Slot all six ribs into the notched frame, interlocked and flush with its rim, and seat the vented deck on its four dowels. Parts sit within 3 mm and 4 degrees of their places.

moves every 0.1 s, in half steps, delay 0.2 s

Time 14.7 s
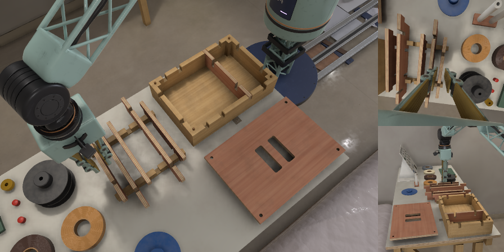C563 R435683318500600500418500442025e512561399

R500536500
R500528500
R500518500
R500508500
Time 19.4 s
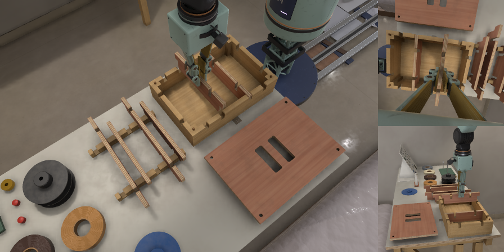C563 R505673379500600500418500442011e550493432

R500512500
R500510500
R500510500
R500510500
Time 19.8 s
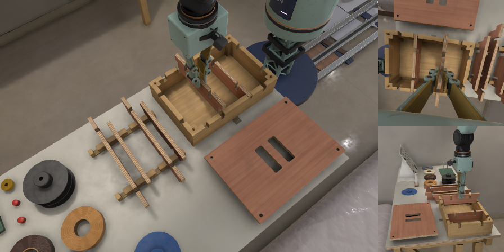C563 R505675379500600500418500442011e550494431

R500512500
R500510500
R500510500
R500510500
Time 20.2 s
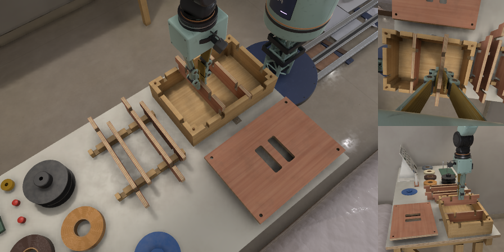C563 R505677379500600500418500442011e549495430

R500510500
R502510501
R502510501
R500512500
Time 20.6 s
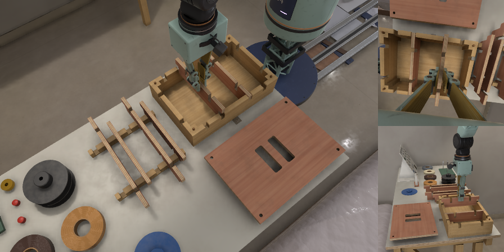C563 R505680378500600500418500442011e548497429

R500512500
R500510500
R500510500
R500510500
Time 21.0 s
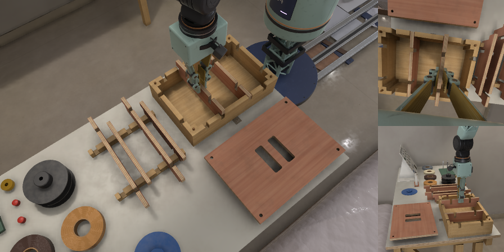C563 R505682379500600500418500442011e546498427

R500510500
R500510500
R500510500
R500512500
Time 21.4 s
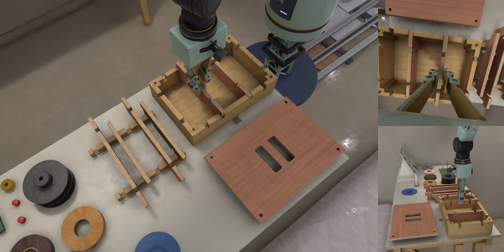C563 R505685379500600500418500442011e545499426

R500512500
R500512500
R500510500
R500508500
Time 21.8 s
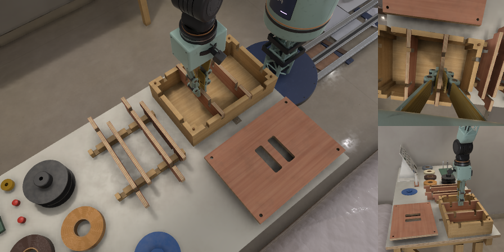C563 R505687378500600500418500442011e544501425

R500506500
hold
hold
R500500500
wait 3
R500500500500500500514
hold
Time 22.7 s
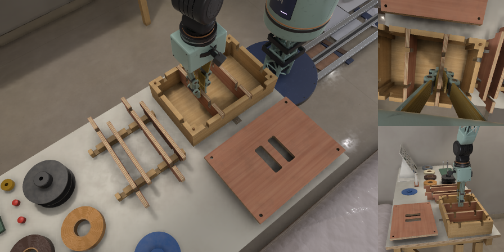C563 R505689378500600500418500442011e544502424

hold
hold
hold
hold
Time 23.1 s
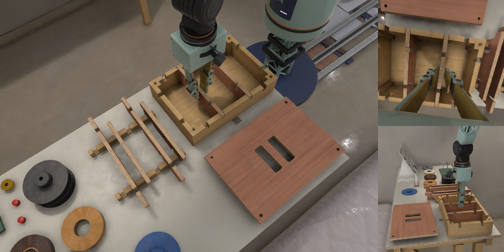C563 R505689378500600500418500442025e544502424

R500492500
R500476500
R495456496
R484442485
R465446467
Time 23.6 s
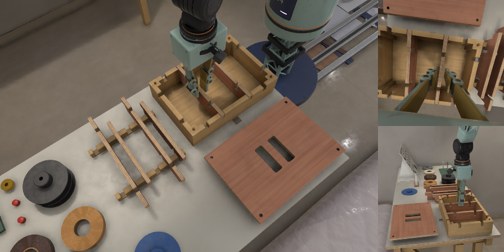C563 R505685378500600500418500442025e545501425

R443468443
R427492428
R421502423
R421502423
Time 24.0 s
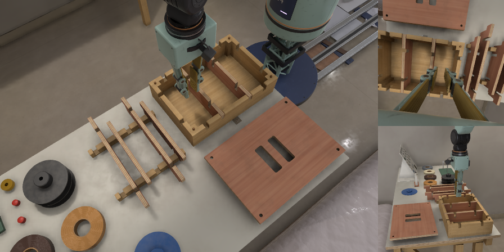C563 R496675369500600500418500442025e546498427

R422502421
R424506423
R430512430
R441522442
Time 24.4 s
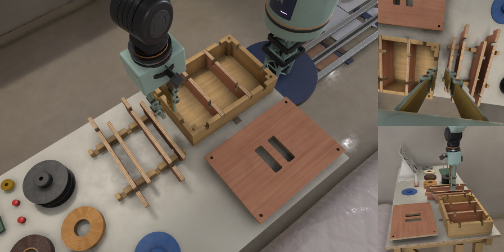C563 R479675352501600502418502442025e537511419

R462530461
R479532478
R492524491
R498518499
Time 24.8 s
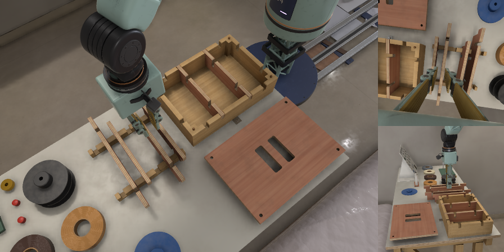C563 R468680342501600502418502442025e529523412

hold
hold
hold
R500514500
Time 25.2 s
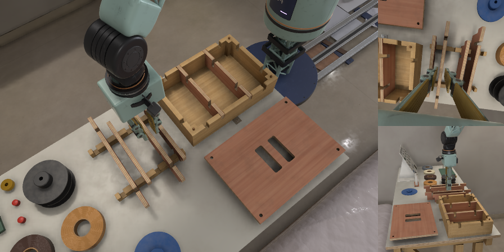C563 R467683341500600500418500442025e528525410

R498528499
R498536499
R500534500
R500528500
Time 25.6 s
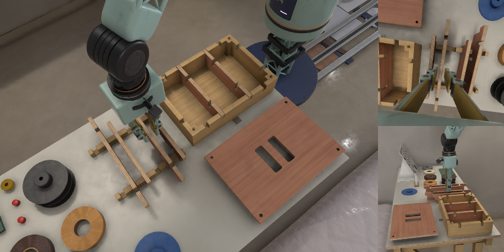C563 R467687341500600500418500442025e528526410

R500520500
hold
hold
hold
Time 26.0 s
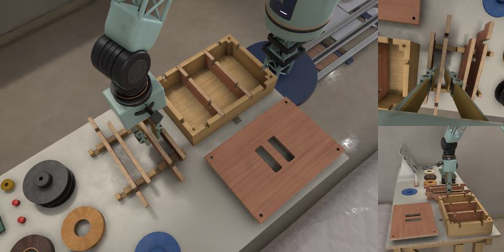C563 R467692341500600500418500442025e526530408

R500500500500500500475
hold
hold
hold
hold
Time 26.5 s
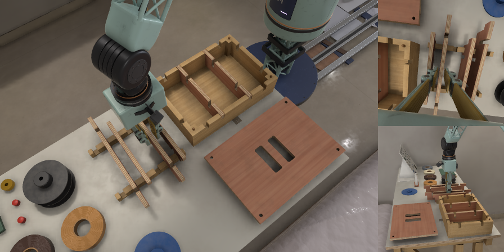C563 R467692341500600500418500442016e526530408

hold
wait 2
R500484500
R500464500
R500438500
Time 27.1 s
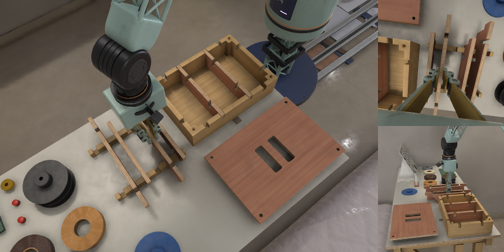C563 R467692341500600500418500442011e526530408

R500424500500502500500
R503422503501510498500
R506430508501520498500
R515446520501528498500
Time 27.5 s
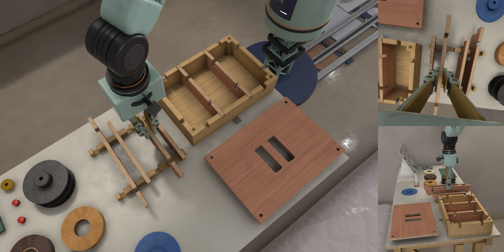C563 R467680341499600500418499443011e529523412

R525458536501534498500
R530472545501536498500
R535484549501538498500
R536494550503538497500
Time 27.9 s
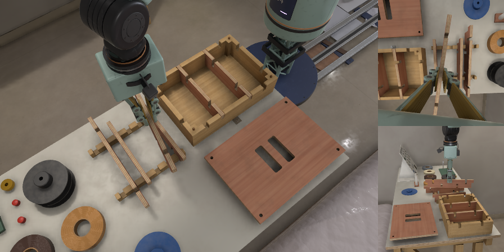C563 R471667346499600499408499461011e534513418

R537498553503538497500
R537500553503536497500
R537498553501536498500
R535498552501538498500
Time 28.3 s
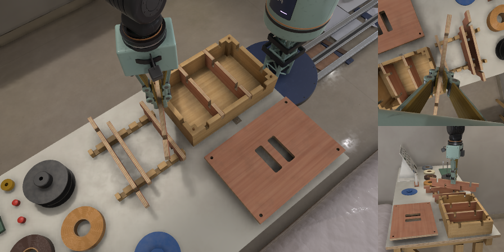C563 R479666357499600499401499490011e539504425

R537498553503538497500
R538500552504536498500
R538500552504536498500
R536498550503536497500
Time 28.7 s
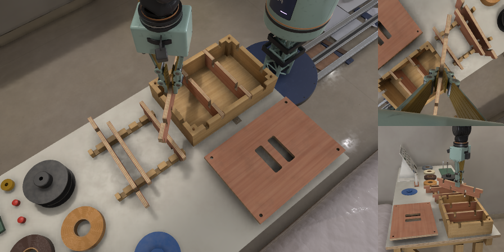C563 R487665369499600498402500519011e544497431

R535498552503536497500
R537500553503538497500
R536498550501538498500
R535500552501536498500
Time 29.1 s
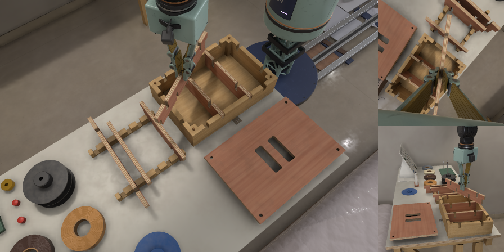C563 R495666380500600499411500546011e548491437

R535502552503536497500
R535512549503536497500
R533518545504534498500
R522522530503522500500
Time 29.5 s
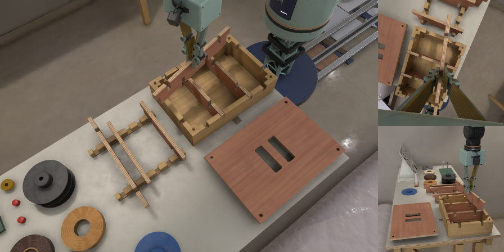C563 R503666392500600499429500570011e552486443

R511524514501510498500
R503522505
R500514500
hold
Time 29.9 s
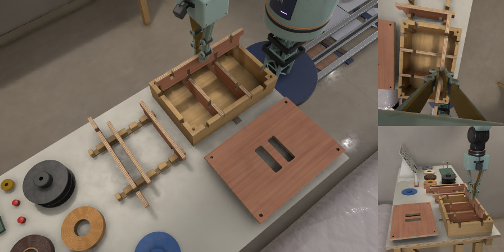C563 R508671399500600500442500582011e552486444

R500500500
hold
hold
R500502500
